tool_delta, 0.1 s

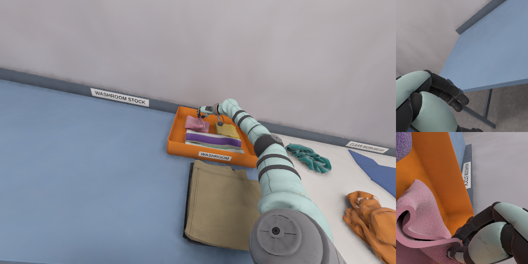R 96 372 708, -12 85 52, -95 -25 19, 1, tips 13 33 105, 18 48 106, 3 45 105. L -534 232 -123, -12 98 13, 68 18 -71, 36, tips 13 -15 105, 17 -63 105, 3 -63 105. Base. Head -46 23. Camera 1246, 12 56 82, 98 -21 0

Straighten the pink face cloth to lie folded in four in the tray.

R498507495503499497499t500501500i500499500m500499500 L500500500500500500501t500500501i500500500m500500500 B500500500
